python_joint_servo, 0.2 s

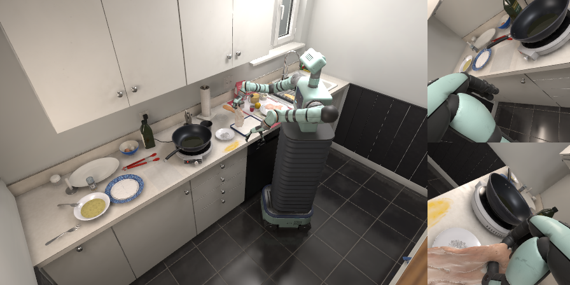R joints 32 45 -20 105 83 -83 21, 499 -204 205, 9 7 -99, 77 63 12, 0, tips 14 25 92, 17 36 88, 6 38 53. L joints -10 123 8 124 100 -47 61, 397 361 333, 0 0 -100, -100 0 0, 81, tips 13 10 103, 18 -89 104, 3 -89 105. Torso joints 432. Base. Camera 561 1630 1322, 6 -78 -62, -100 -4 -3
right.servo_j([0.552, 0.789, -0.342, 1.837, 1.447, -1.442, 0.373])
right.gripper.move(0.000)
right.move_thumb(0.014, 0.025, 0.092)
right.move_index(0.017, 0.036, 0.088)
right.move_middle(0.006, 0.038, 0.053)
left.servo_j([-0.180, 2.152, 0.141, 2.157, 1.750, -0.822, 1.059])
left.gripper.move(0.081)
left.move_thumb(0.013, 0.010, 0.103)
left.move_index(0.018, -0.089, 0.104)
left.move_middle(0.003, -0.089, 0.105)
torso.move(0.432)
base.move(0.000, 0.000, 0.000)

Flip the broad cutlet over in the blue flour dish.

right.servo_j([0.587, 0.771, -0.340, 1.859, 1.356, -1.442, 0.512])
right.move_thumb(0.015, 0.036, 0.085)
right.move_index(0.019, 0.029, 0.082)
left.servo_j([-0.181, 2.151, 0.140, 2.159, 1.748, -0.822, 1.061])
